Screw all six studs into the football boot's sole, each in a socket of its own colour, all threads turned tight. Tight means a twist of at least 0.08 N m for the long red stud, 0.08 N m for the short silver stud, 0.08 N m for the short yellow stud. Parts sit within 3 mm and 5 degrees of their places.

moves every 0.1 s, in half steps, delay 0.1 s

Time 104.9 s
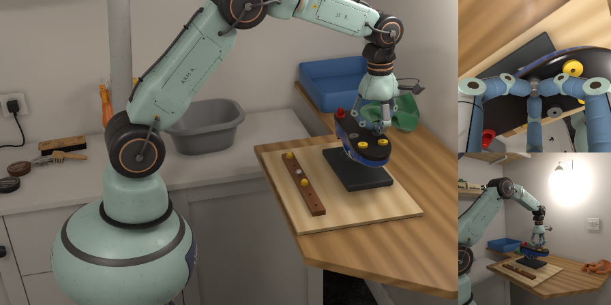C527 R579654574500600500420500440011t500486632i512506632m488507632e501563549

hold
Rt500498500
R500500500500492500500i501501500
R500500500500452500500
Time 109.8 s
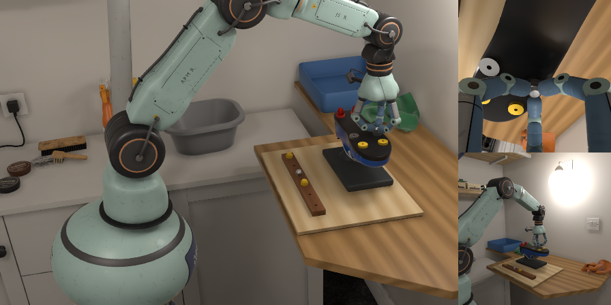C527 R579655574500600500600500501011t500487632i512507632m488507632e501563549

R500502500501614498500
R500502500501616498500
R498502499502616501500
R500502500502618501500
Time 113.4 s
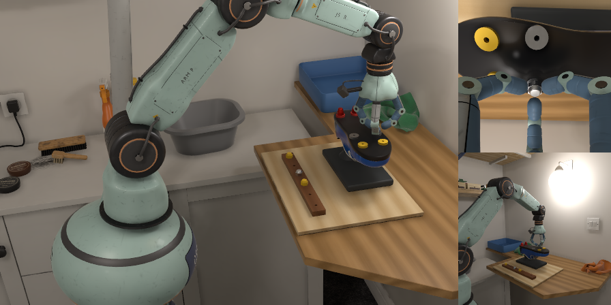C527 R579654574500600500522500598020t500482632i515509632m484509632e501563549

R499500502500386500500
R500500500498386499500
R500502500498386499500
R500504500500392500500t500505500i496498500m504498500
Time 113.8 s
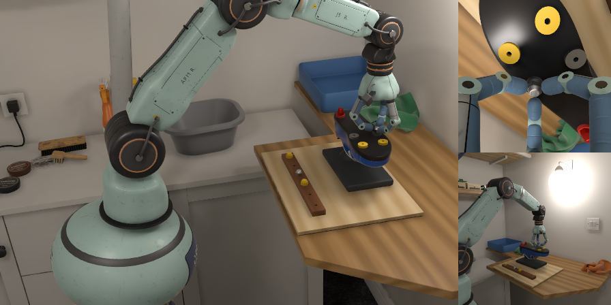C527 R579655574500600500439500580020t500482632i515509632m484509632e501563549

R500502500500428500500
R500500500500470500500m504498500
R500500500500490500500t500499500i496498500m504498500
Rt500500499i499500500m501499500
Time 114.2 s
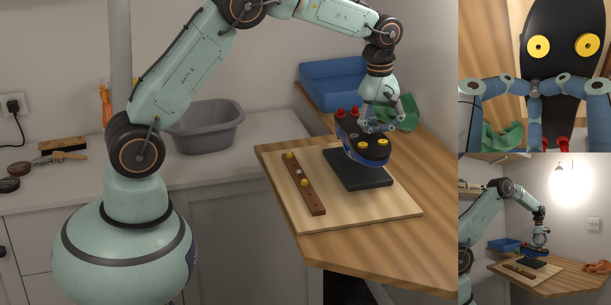C527 R579655574500600500407500536013t500486633i513507632m487507633e501563549

Rt500502499i497498498m503498498
Rt500504498i496498496m504498496
R500502500500508500500i496498497
R500502500500550500500
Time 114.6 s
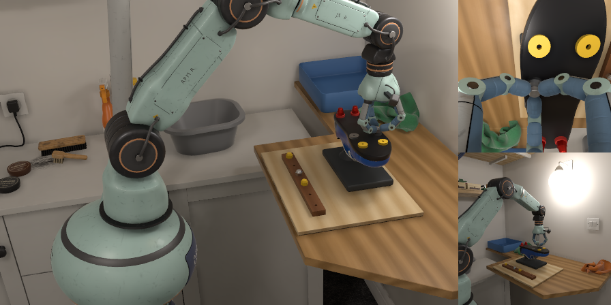C527 R579655574500600500406500535011t500486632i512507632m488507633e501563549

R500500500500592500500m504498498
R500500500500610500500
R500502500500616500500
R500502500500616500500
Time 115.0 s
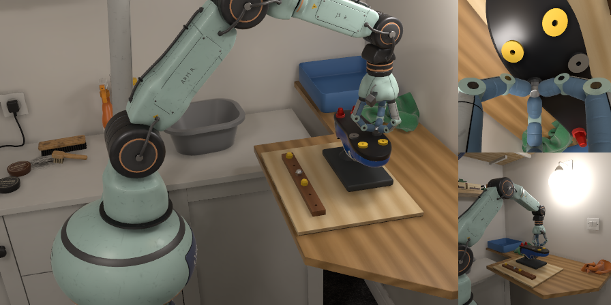C527 R579655574500600500450500586011t500487632i512507632m488507632e501563549

R500502500500618500500
R500502500501616498500
R500502500501616498500
R500502500502614501500
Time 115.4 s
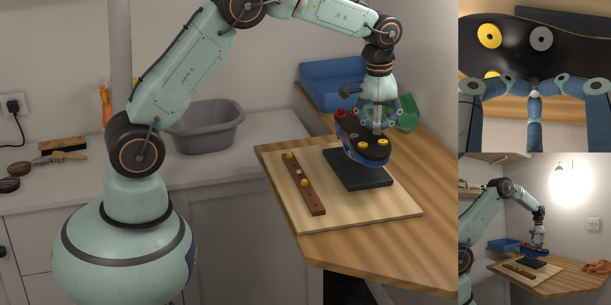C527 R579655574500600500524500597011t500487632i512507632m488507632e501563549

R500502500502614501500
R500502500500614500500
R500502500500616500500
R501502498501616498500
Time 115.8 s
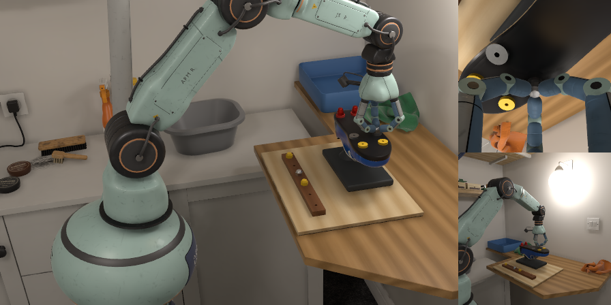C527 R579655574500600500594500534011t500487632i512507632m488507632e501563549

R501502498501616498500
R501502498500614500500
R501502498502616501500
R501502498501614498500
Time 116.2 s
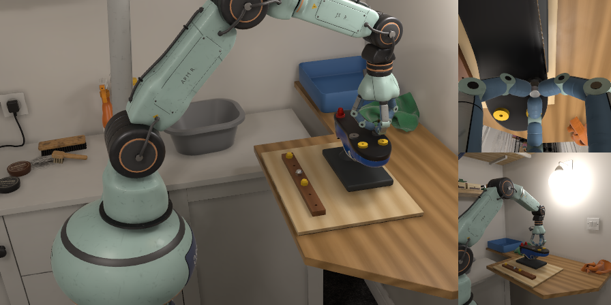C527 R579655574500600500586500450011t500487632i512507632m488507632e501563550

R501502498501616498500
R500502500500614500500
R501502498500616500500
R499502497500616500500
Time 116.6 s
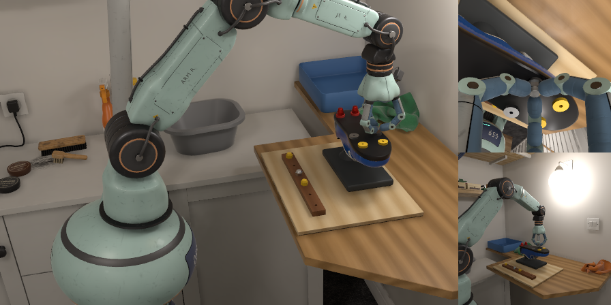C527 R579655574500600500517500402011t500487632i512507632m488507632e501563549

R498502499501618498500
R500502500501616498500
R500502500500608500500t500502499i497499499m502498499
R500500500500572500500t500501500i499500500m501499500
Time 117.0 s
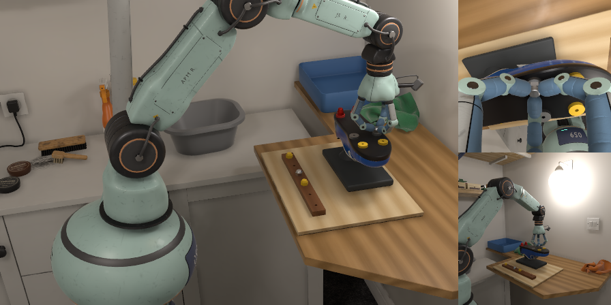C527 R579655574500600500436500423011t500486632i512507632m488507632e501563549

R498498499500532500500t500499500i501501500m499501500
Rt500496500i503502500m497502500
hold
R500500500500500500500
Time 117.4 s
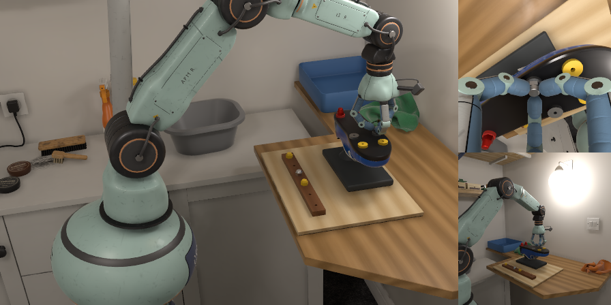C527 R579655574500600500420500440015t500484632i513508632m487508632e501563549

Ri502501500m498501500
R502500501500492500500
R502500501500452500500
R500500500500408500500t500499501
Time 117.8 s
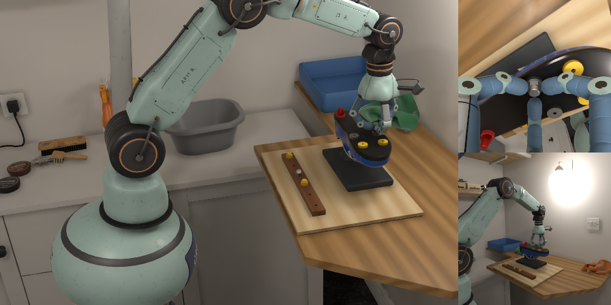C527 R579655574500600500421500439019t500482632i515509632m485509632e501563549

R500500500500388500500
R500500500500384500500
R500500500500384500500
R500500500500386500500
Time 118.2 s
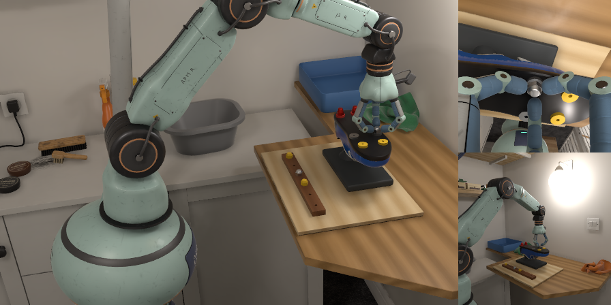C527 R579655574500600500497500400020t500482633i516509632m484509632e501563549

R501500498499384502500
R500500500499384502500
R500500500500386500500
R500500500500384500500
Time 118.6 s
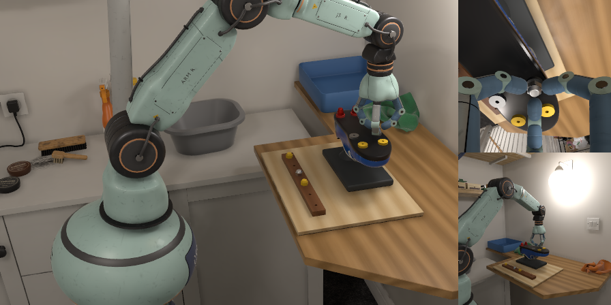C527 R579655574500600500575500434020t500482633i516509632m484509632e501563549

R500500500500386500500
R500500500500386500500
R500500500500386500500
R500500500497386501500
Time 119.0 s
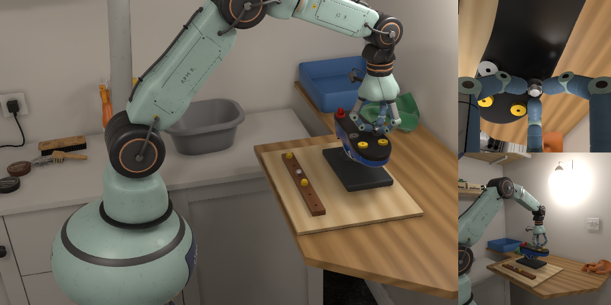C527 R579655574500600500600500504020t500482633i516509632m484509632e501563549

R500500500497384501500
R500500500500386500500
R500500500500384500500
R500500500500384500500
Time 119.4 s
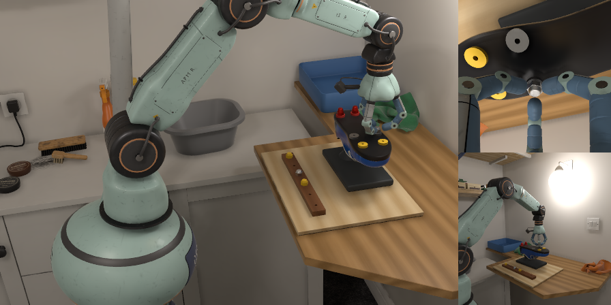C527 R579655574500600500562500579020t500482633i516509632m484509632e501563549

R500500500499384502500
R500500500499384502500
R500500500500384500500
R500500500500384500500
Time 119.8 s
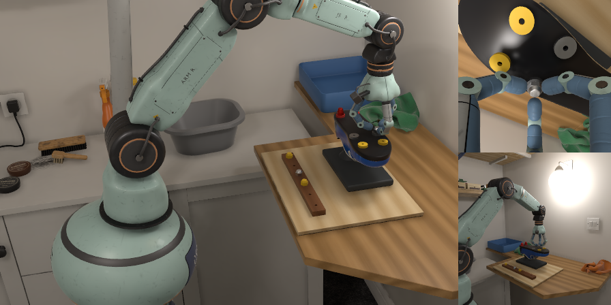C527 R579655574499600500468500595020t500482633i516509632m484509632e501563549

R500502500498384499500
R500504500498392499500t500505500i496498500m504498500
R500502500500428500500
R500500500500470500500t500505500
